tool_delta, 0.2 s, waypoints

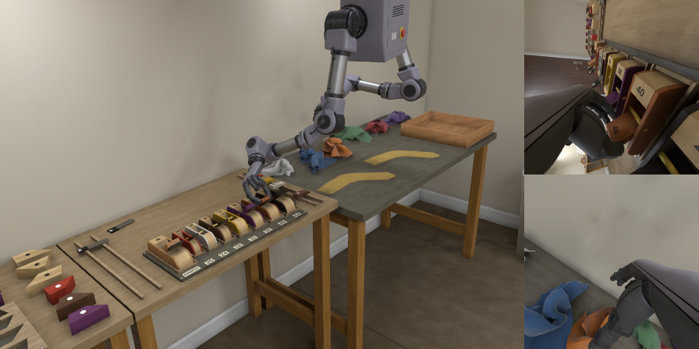R 264 677 2248, 1 99 15, -60 -11 79, 96, tips 15 -12 123, 26 105 124, 5 106 125, -16 106 122, -40 102 103. L -50 764 1594, 49 70 -52, 73 -1 68, 38, tips 12 -18 125, 23 -72 126, 5 -72 126, -12 -43 56, -28 -40 51. Base. Camera 1698, -2 39 92, 100 6 0

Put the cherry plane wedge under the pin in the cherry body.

R500500500t500500500 L497504480505504505505t500503499i500495500m500495500r500500500l500501501
